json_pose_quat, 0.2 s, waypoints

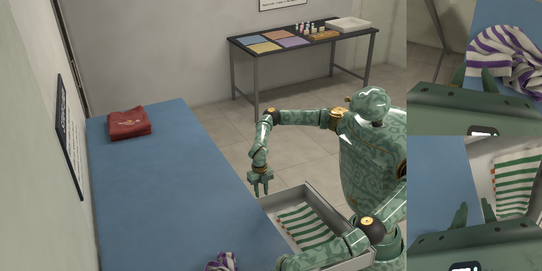R 539 -154 898, 0 13 -99, -100 0 0, 32. L 815 307 844, 73 -1 -69, 0 -100 2, 35. Base. Camera 1090 991 1986, -22 -83 -51, -95 31 -9
{"right": {"position": [0.539, -0.154, 0.898], "rotation": [0.048, -0.705, 0.706, 0.048], "gripper": 0.032}, "left": {"position": [0.815, 0.307, 0.844], "rotation": [0.010, 0.918, 0.007, 0.396], "gripper": 0.035}, "base": [0.000, 0.000, 0.000]}

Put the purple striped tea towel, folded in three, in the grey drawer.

{"right": {"position": [0.539, -0.155, 0.898]}, "left": {"position": [0.814, 0.307, 0.844], "rotation": [0.010, 0.918, 0.008, 0.396]}}
